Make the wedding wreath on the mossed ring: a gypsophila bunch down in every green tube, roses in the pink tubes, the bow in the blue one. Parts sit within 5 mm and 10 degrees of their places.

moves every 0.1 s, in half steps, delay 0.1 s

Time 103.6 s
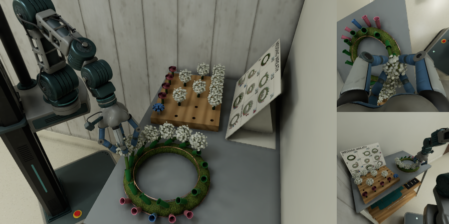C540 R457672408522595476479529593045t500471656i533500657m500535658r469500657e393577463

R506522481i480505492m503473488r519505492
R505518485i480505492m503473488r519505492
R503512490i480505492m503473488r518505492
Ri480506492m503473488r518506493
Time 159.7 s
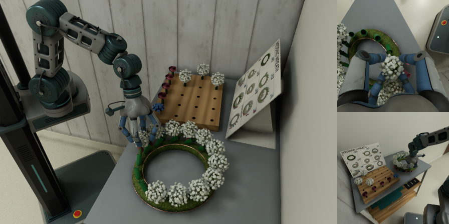C540 R470676420511594469512530595053t500462656i535500657m500534657r463500656e404579458

R496470512t500494501m500509501
R497456520501498502500
R508454540508496504500
R523462562515492505500
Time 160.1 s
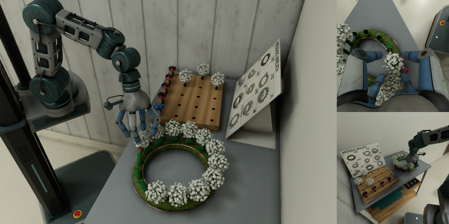C540 R470672422511594469512530595075t500453657i547500657m500547657r454500657e400578459

R538474580519488506500e514504503
R544482592524486506500i500500501
R548488595525486506500
R551492599525486506500
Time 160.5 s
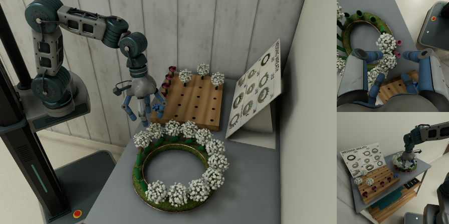C540 R476664439509598482503518598075t500453657i547500657m500547658r454500657e403578461

R551496599523486504500
R550498597523486504500
R552498596524486502500
R552500596524486502500
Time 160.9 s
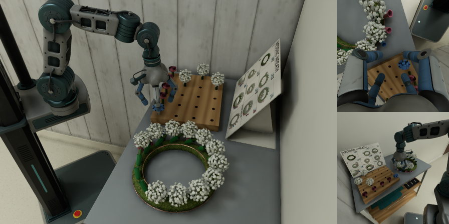C540 R485663457507600496494504600075t500453657i547500658m500547658r454500657e412580463

R550500597524488502500
R551502599524488502500
R553504598525488499500
R553506598525486499500
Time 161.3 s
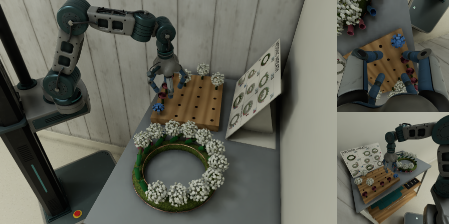C540 R495662478505599513485488598075t500453657i547500658m500547658r454500657e425583466

R550506597526486501500
R550508597528486500500
R548512591527488499500
R542514580526488497500
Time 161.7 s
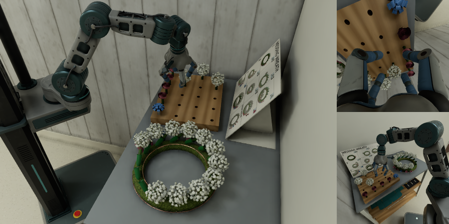C540 R506663499502596529475472593075t500453657i547500658m500547658r454500657e440588470

R532516565525488497500
R522518549521490499500
R514520531515494499500
R507518519508496499500
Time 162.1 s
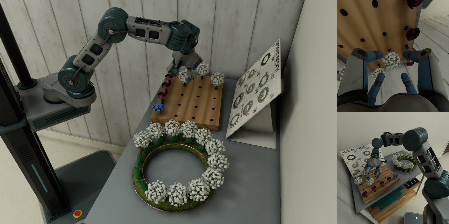C540 R514666516499589546466456583075t500453657i547500658m500547658r454500657e452595473

R503512508
R501504502502500499500
R500500500
hold
